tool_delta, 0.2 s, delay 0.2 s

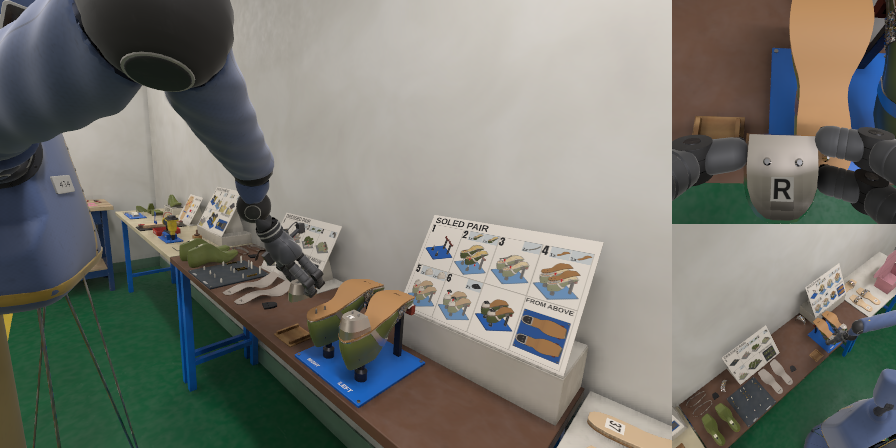R -70 332 826, 43 85 32, 63 -3 -78, 45, tips 0 -36 162, 15 30 159, -15 33 160. Base. Camera 537, 1 19 98, 100 -3 0

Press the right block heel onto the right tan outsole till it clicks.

R485547486500497500485t500529482i500477489m500477489 B500500500
